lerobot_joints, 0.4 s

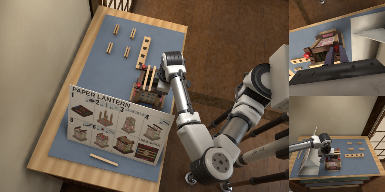R joints -68 102 82 137 -103 -86 -69, 566 -14 997, 1 0 -100, 1 100 0, 17. Torso joints 674. Base. Camera 622 453 1852, 1 -44 -90, -97 -21 10
{"j1.pos": -67.8, "j2.pos": 102.2, "j3.pos": 82.3, "j4.pos": 136.8, "j5.pos": -103.4, "j6.pos": -85.9, "j7.pos": -68.8, "grip.pos": 15, "t1.pos": 674.2, "forward.pos": 0.0, "left.pos": 0.0, "turn_left.pos": 0.0}

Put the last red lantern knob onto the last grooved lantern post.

{"j1.pos": -67.9, "j2.pos": 102.2, "j3.pos": 82.0, "j4.pos": 136.6, "j5.pos": -103.9, "j6.pos": -86.1, "j7.pos": -68.5, "grip.pos": 29, "t1.pos": 674.2, "forward.pos": 0.0, "left.pos": 0.0, "turn_left.pos": 0.0}
